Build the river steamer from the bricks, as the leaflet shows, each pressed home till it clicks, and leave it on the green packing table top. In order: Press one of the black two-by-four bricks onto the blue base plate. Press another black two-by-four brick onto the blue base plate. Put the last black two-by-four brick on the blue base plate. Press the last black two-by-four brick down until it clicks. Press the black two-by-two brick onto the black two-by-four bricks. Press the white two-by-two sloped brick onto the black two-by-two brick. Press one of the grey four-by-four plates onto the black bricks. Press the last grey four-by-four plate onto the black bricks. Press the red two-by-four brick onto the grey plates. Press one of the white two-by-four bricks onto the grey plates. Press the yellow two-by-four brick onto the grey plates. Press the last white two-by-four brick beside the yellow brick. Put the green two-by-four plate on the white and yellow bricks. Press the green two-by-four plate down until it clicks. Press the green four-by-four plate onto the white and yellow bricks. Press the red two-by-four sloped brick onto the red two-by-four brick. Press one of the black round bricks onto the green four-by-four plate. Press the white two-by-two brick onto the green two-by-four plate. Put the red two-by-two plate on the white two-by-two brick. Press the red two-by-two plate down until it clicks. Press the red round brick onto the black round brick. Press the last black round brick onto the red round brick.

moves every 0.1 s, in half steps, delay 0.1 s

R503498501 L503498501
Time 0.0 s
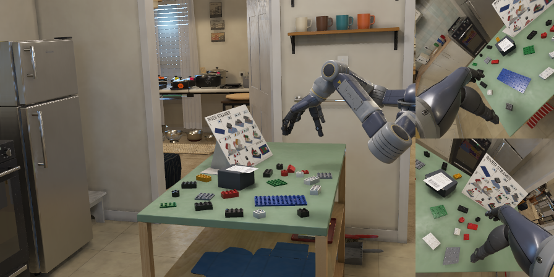C512 R603595772501600500416500555096t515488623i521606624m504606625r487607622l472604602e684577799 L576586660500600500584500445096t515512623i521394624m504394625r487393622l472396602e624582589

hold
Ri501500500r500489501l500498501
Ri502500500m501500500r500458494l502476507
Rm502500500r502436467l506446496
Rm502500500r503447447l507438468
Ri501500500r502475452l504460454
Rl502486464
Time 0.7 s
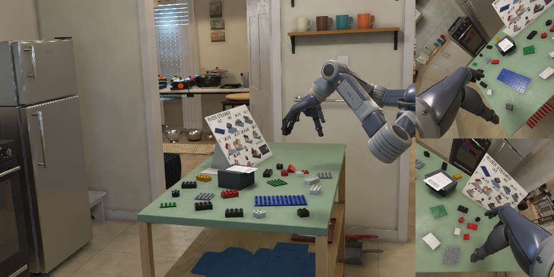C512 R603595772501600500416500555096t515488623i523606624m506606625r489544593l477552599e684577799 L576586660500600500584500445096t515512623i521394624m504394625r487393622l472396602e624582589

Rr500500493
Rr500500498l501500497
Rl501500498 B500502500
Rr500500499l501500498 B498506499
B496512497
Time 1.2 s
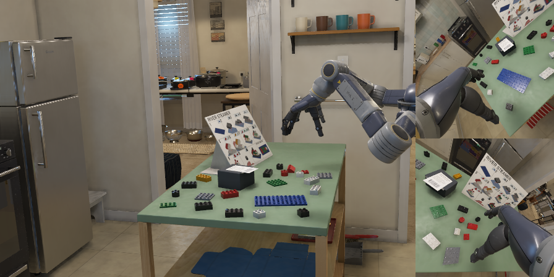C512 R603595771501600500416500555096t515488623i524605624m506606625r490540567l479538563e683577799 L576585660500600500584500445096t515512623i521394624m504394625r487393622l472396602e624582589

Rl500500498 B495518495
B494524494
B492529493
R501500497l500501499 B490534492
B489539491
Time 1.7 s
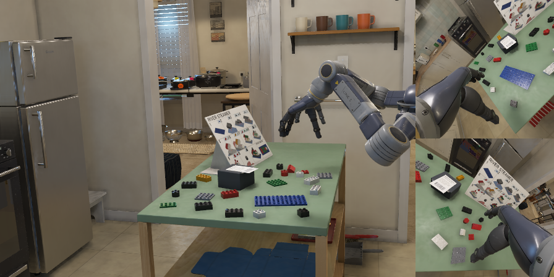C512 R602595763501600500417500556096t515488623i524605624m506606625r490540566l479538561e682577788 L572585651500600500583500444096t515512623i521394624m504394625r487393622l472396602e619581579

B488544490
B487549488
B485553487
B485556487
B484558486
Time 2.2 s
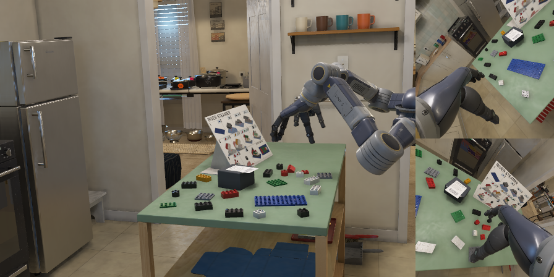C512 R597595742501600500420500560096t515488623i524605624m506606625r490540566l478539560e679577765 L563585632500600500580500440096t515512623i521394624m504394625r487393622l472396602e606581558

B483561485
B483563485
B483565485
B482565485
B482566484
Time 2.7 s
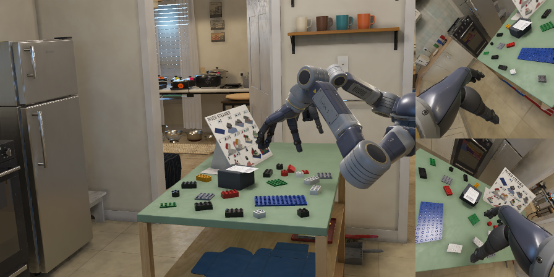C512 R589595715501600500423500564096t515488623i524605624m506606625r490540566l478539560e672577733 L548585607500600500577500436096t515512623i521394624m504394625r487393622l472396602e587581531

B482566484
B482565485
B483563485
B483562485
B484560486
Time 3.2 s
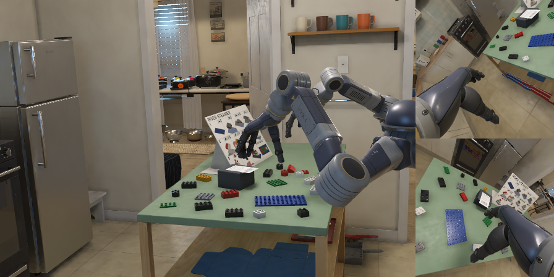C512 R579595686501600500427500569096t515488623i524605624m506606625r490540566l478539560e662577699 L532586581500600500573500431096t515512623i521394624m504394625r487393622l472396602e566582503

B484557486
B485554487
B486550488
B488546489
B489541490
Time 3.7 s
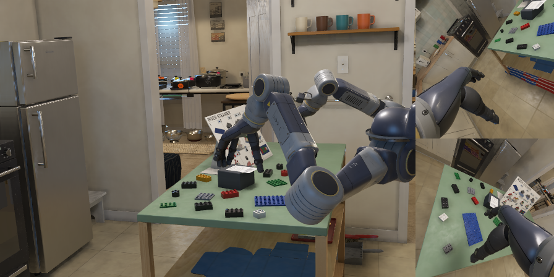C512 R569595662501600500431500572096t515488623i524605624m506606625r490540566l478539560e653577671 L516586560500600500569500427096t515512623i521394624m504394625r487393622l472396602e547581480

B490536491
B491531493
B493526494
B494521495
B496515496
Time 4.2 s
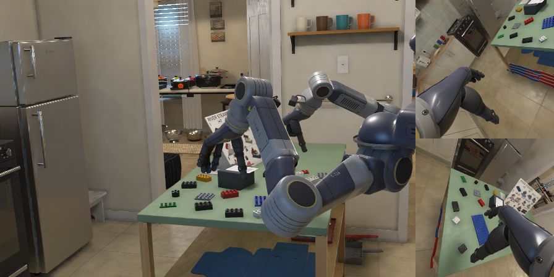C512 R562595648501600500433500575096t515488623i524605624m506606625r490540566l478539560e647577654 L506586547500600500566500425096t515512623i521394624m504394625r487393622l472396602e534581467

B497509498
B499504499
B502503499
B506507497
B511513494
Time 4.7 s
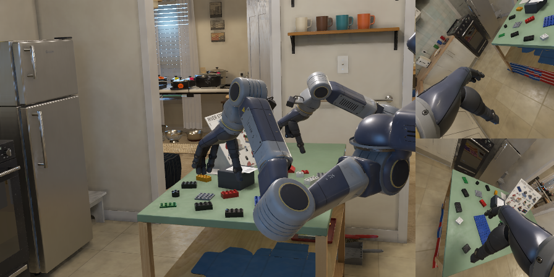C512 R560595645501600500434500575096t515488623i524605624m506606625r490540566l478539560e645577650 L504585545500600500566500425096t515512623i521394624m504394625r487393622l472396602e530581464

B515518491
B518523489
B522528487
B525533485
B528537484
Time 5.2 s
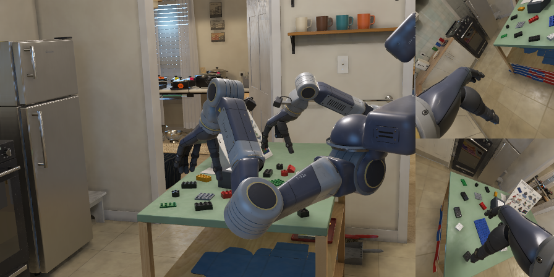C512 R550595648501600500437500577096t515488623i524605624m506606625r490540566l478539560e635577649 L490585549500600500563500422096t515512623i521394624m504394625r487393622l472396602e514582467

B532540482
B535543480
B537546478
B539549477
B541551476
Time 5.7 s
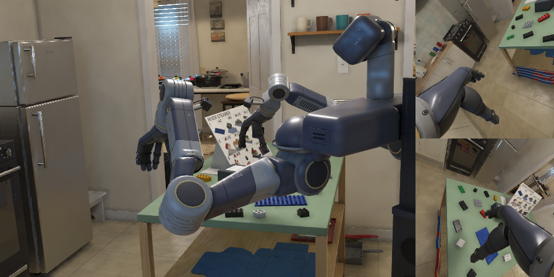C512 R530595653501600500443500582096t515488623i524605624m506606625r490540566l478539560e614577649 L462586560500600500557500418096t515512623i521394624m504394625r487393622l472396602e480581476

B542552475
B543554475
B544555475
B545555474
B545555474
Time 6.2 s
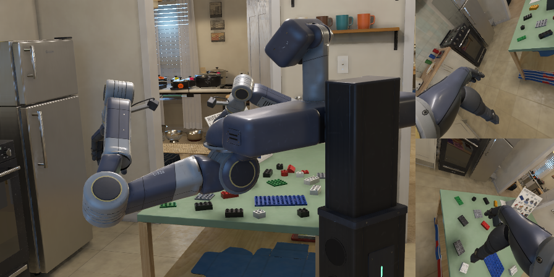C512 R504595663501600500451500587096t515488623i524605624m506606625r490540566l478539560e588577650 L428585576500600500549500413096t515512623i521394624m504394625r487393622l472396602e438581491

B544554475
B542553476
B541551476
B539549477
B537547478
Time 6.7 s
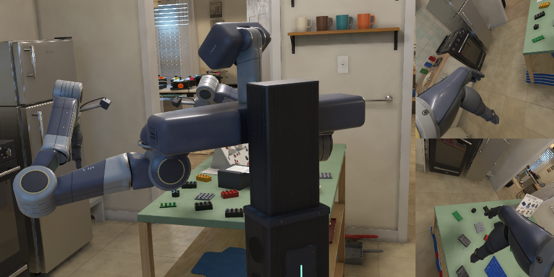C512 R479595675501600500460500592096t515488623i524605624m506606625r490540566l478539560e561577654 L395586596500600500540500408096t515512623i521394624m504394625r487393622l472396602e396581511

B535544479
B533541481
B530537483
B526533485
B522529487
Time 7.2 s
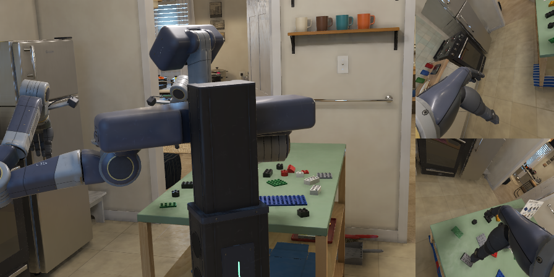C512 R460595687501600500467500594096t515488623i524605624m506606625r490540566l478539560e541577660 L370586615500600500533500406096t515512623i521394624m504394625r487393622l472396602e365581530

B519524489
B515519491
B511514493
B507509495
B503504498
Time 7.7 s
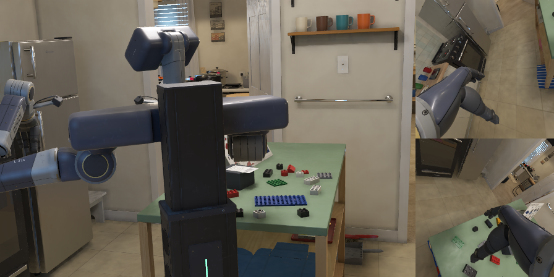C512 R451595693501600500471500596096t515488623i524605624m506606625r490540566l478539560e530577663 L358586625500600500529500404096t515512623i521394624m504394625r487393622l472396602e349581540

hold
hold
hold
hold
R525502491500486500500t500502501i500496501m500498500
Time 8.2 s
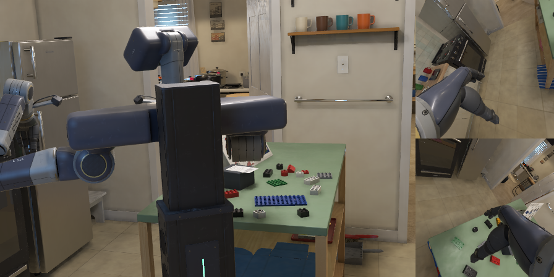C512 R451595694501600500471500596096t515488623i524605624m506606625r490540566l478539560e529577663 L357585626500600500529500404096t515512623i521394624m504394625r487393622l472396602e348581541

R554506480500468500500t500510501i500492501m500489500
R576518471501454502500t500511501m500488500
R588534468500444500500t500507501i500495500m500490500
R585550470498440501500t500505500i500495500e597572451
R574564472498440501500t500504500i500498500
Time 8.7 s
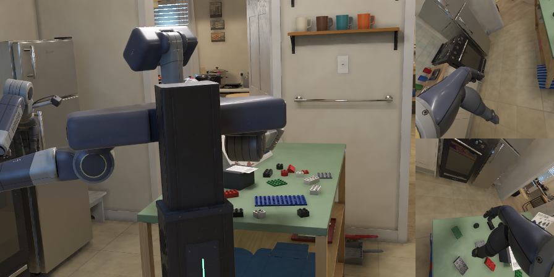C512 R465599688501600501441500581083t515498624i524597625m506595625r490540566l478539560e548587658 L357585626500600500529500404096t515512623i521394624m504394625r487393622l472396602e348582541

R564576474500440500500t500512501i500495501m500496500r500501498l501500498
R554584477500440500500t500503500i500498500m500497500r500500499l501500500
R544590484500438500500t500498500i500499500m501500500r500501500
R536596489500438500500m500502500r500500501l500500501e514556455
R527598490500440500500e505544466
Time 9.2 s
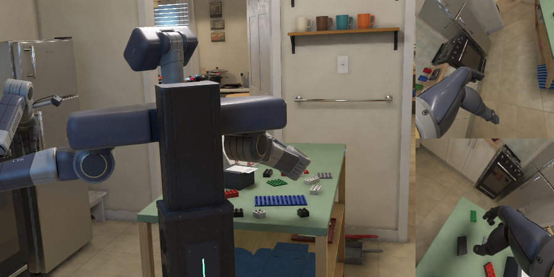C512 R482621682500600500406500535072t515504625i524592626m506591625r490540565l479539559e564610641 L357585626500600500529500404096t515512623i521394624m504394625r487393622l472396602e348582541

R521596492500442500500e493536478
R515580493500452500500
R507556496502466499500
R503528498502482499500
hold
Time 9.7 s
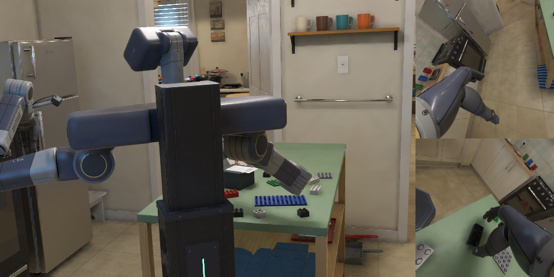C512 R487645680500600500401500488077t515501625i524593626m506593625r490540566l479539560e563619635 L357585626500600500529500404096t515512623i521394624m504394625r487393622l472396602e348582541

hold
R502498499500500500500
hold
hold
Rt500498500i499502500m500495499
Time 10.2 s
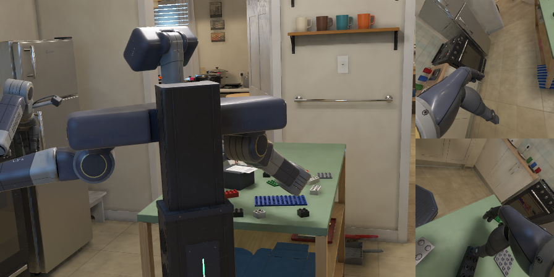C512 R487646680500600500401500485077t515501625i524593626m506593625r490540566l479539560e563619636 L357585626500600500529500404096t515512623i521394624m504394625r487393622l472396602e348582541

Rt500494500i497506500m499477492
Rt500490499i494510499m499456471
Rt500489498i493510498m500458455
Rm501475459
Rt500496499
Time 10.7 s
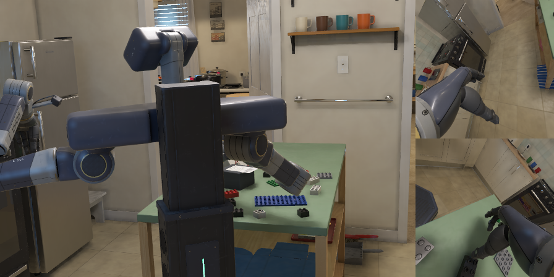C512 R487646680500600500401500485070t515492624i518603625m505551599r490540566l479539560e563619636 L357585626500600500529500404096t515512623i521394624m504394625r487393622l472396602e348582541

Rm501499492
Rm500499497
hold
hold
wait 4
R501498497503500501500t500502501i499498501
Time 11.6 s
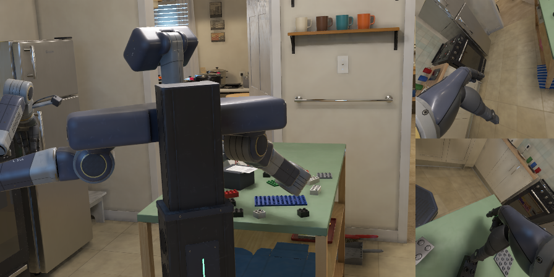C512 R487646680500600500401500485071t515488623i516605624m506543574r490540566l479539560e563619636 L357585626500600500529500404096t515512623i521394624m504394625r487393622l472396602e348582541

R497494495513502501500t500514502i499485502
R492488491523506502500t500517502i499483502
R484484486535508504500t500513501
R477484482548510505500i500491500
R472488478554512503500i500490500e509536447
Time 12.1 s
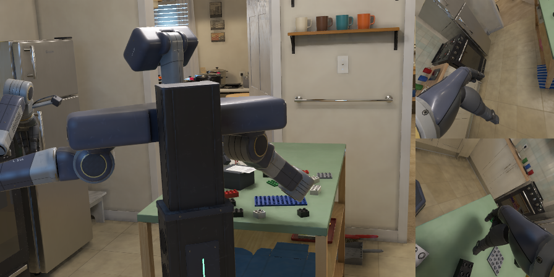C512 R484643679498598522401501490047t515504627i515589626m506543574r490540566l479539560e564622631 L357585626500600500529500404096t515512623i521394624m504394625r487393622l472396602e348582541

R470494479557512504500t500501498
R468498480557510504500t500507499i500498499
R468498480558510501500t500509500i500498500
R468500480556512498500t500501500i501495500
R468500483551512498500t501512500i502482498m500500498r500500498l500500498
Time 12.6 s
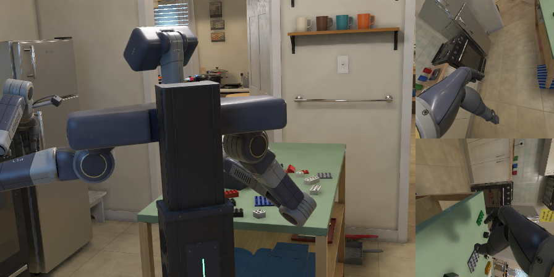C512 R475641676501572569400500501036t515511625i515580625m506543574r490540566l479539560e562636613 L357585626500600500529500404096t515512623i521394624m504394625r487393622l472396602e348581541

R474500488541508498500t500503500i500500499m500501500r500499500l501500500
R483500492529506498500i500505500m500500501r500500501l501500500
R492502495t500499500i499510501r500500501l500500501
R501500497504500500500
hold
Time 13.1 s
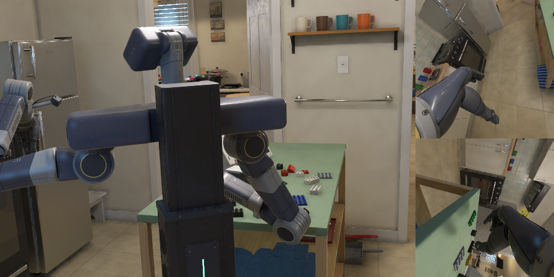C512 R469641674506551586400500507031t515514625i515579625m506543575r490540566l479539560e555644598 L357586626500600500529500404096t515512623i521394624m504394625r487393622l472396602e348581541

hold
R502500499
hold
hold
R503500498
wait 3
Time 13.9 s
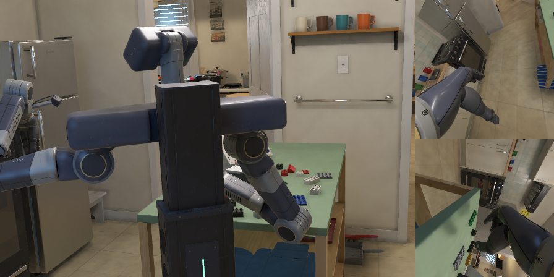C512 R470641674506550586400500507031t515515625i515579625m506543575r490540566l478539560e556643598 L357586626500600500529500404096t515512623i521394624m504394625r487393622l472396602e348581541

B498497500
B492489501
B484477501
B476466501
B470458502
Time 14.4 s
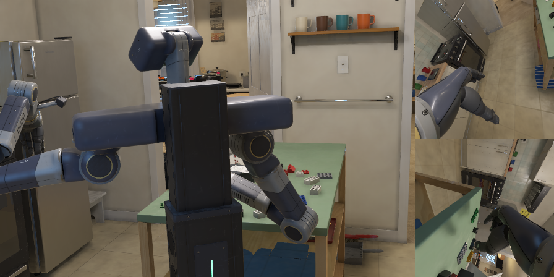C512 R476641671506550586400501507031t515515625i515579625m506543575r490540566l478539560e562643596 L364586623501600500529499404096t515512623i521394624m504394625r487393622l472396602e354581539

B468454502
B468454502
B470458502
B475465502
B482474502
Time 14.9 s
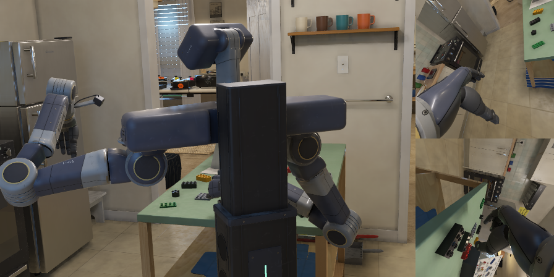C512 R505641662505550586400500506031t515515625i515579625m506543575r490540566l478539560e590643588 L394585612500600500530500405096t515512623i521394624m504394625r487393622l472396602e382581529

B490485501
hold
hold
hold
hold
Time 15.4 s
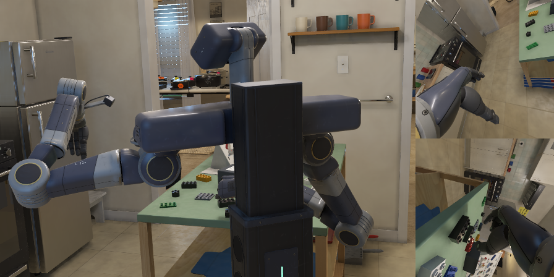C512 R511641660505550586400500506031t515515625i515579625m506543575r490540566l478539560e598643585 L399586611500600500530500405096t515512623i521394624m504394625r487393622l472396602e391581526

hold
hold
hold
hold
R502498496
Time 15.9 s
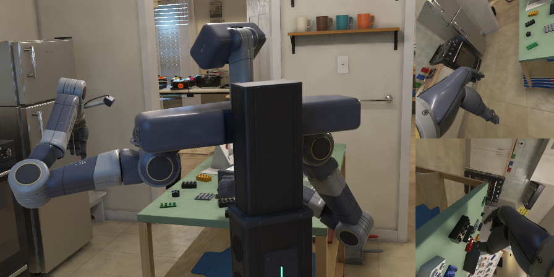C512 R511641660505550586400500506031t515515625i515579625m506543575r490540566l478539560e598643585 L399585610500600500530500405096t515512623i521394624m504394625r487393622l472396602e391581525

R506496494
hold
hold
hold
R479488511500510500500t500497500i500503500
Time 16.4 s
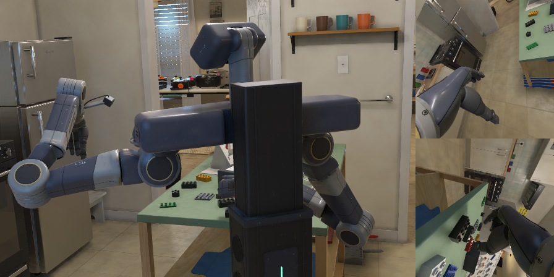C512 R511640659505550586400500506031t515515625i515579625m506543575r490540566l478539560e599643585 L399585610500600500530500405096t515512623i521394624m504394625r487393622l472396602e391581526

R459480521498518501500t500488500i500511500
R460488516497516502500t500484500i500516500e379540473
R472502508497512499500e431516492
R478506507497510499500t500493499e472502530
R478502509497510499500e494492561
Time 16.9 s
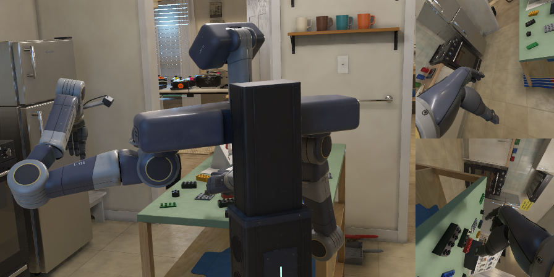C512 R503639663516552584402501518054t515500625i515595626m506543575r490540566l478539560e576651582 L399586610500600500530500405096t515512623i521394624m504394625r487393622l472396602e391581526

R474496512498510501500e500484578
R471496511498508501500e497480578
R466500514497512502500e486474587
R444502524497520502500e456460606
R424502534495528503500e421450607
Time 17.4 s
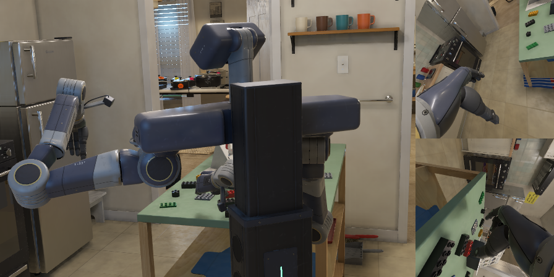C512 R494639667525555580405501530056t515498624i515595626m506543575r490540566l478539560e574646603 L399586610500600500530500405096t515512623i521394624m504394625r487393622l472396602e391582526

R413504539493532504500
R411506540493532504500
R428504529495526503500
R451502519497518502500
R478502509499508503500
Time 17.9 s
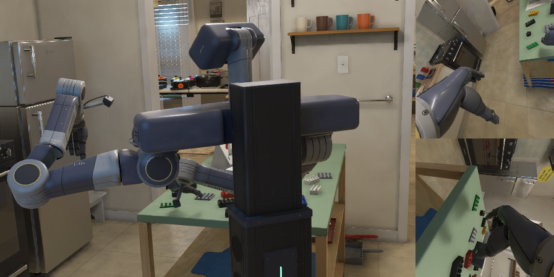C512 R473640676545560567417501556056t515498624i515595626m506543575r490540566l478539560e548632624 L399586610500600500530500405096t515512623i521394624m504394625r487393622l472396602e391581525

hold
R504500500500500500500
hold
hold
hold
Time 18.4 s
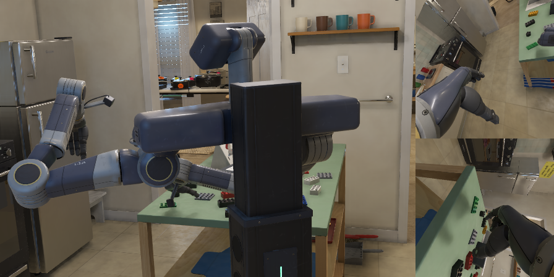C512 R471640677546560565418500558056t515498624i515595626m506543575r490540566l478539560e543630624 L399585610500600500530500405096t515512623i521394624m504394625r487393622l472396602e391581525

B507502500
B519506500
B532510499
R495506508 B541513499
B547515499
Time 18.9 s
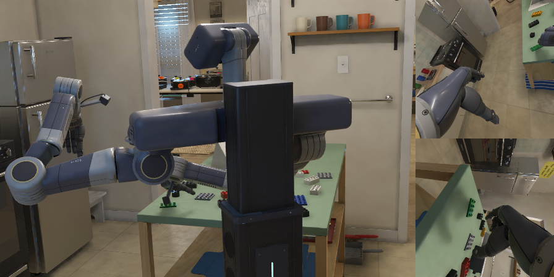C512 R466640685546560565418500558056t515498624i515595626m506543575r490540566l478539560e539630631 L393585619500600500530500405096t515512623i521394624m504394625r487393622l472396602e386582532

B548515499
B545514499
B538512500
B528509500
B516505500
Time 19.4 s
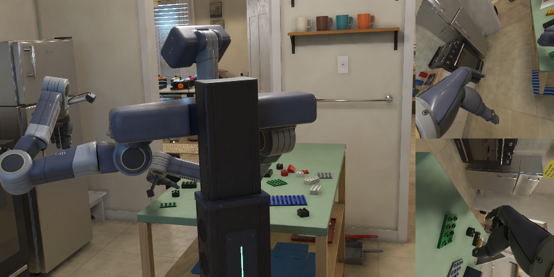C512 R451641707547560565418501558056t515498624i515595626m506543575r490540566l478539560e524630652 L378586641500600500529499404096t515512623i521394624m504394625r487393622l472396602e372581554

hold
hold
hold
hold
hold
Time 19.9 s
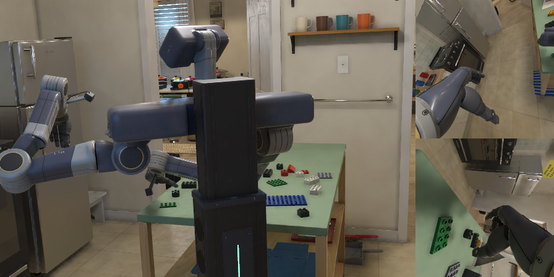C512 R450640708546560565418500558056t515498624i515595626m506543575r490540566l478539560e522630656 L378585642500600500530500404096t515512623i521394624m504394625r487393622l472396602e369581557

hold
hold
hold
hold
hold
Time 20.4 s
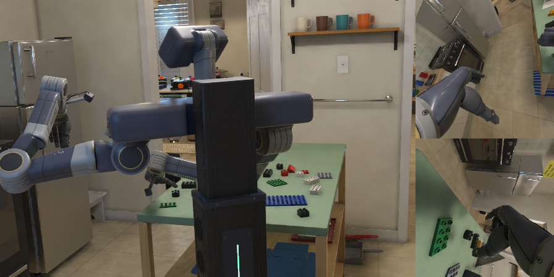C512 R450640709547560565418500558056t515498624i515595626m506543575r490540566l478539560e522630656 L377585642500600500530500404096t515512623i521394624m504394625r487393622l472396602e369581557

R484500508498506501500
R461500517497514502500
R442502525498522504500
R436504529496526505500
R446508523496522505500
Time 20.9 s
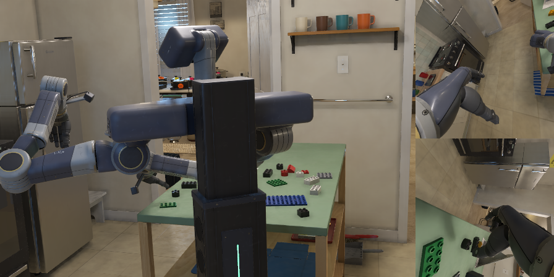C512 R440641713554562557427501568056t515498624i515595626m506543575r490540566l478539560e511623657 L377586642500600500530500404096t515512623i521394624m504394625r487393622l472396602e369581557

R464510514499516506500
R484506508
hold
hold
R503498498500500500500
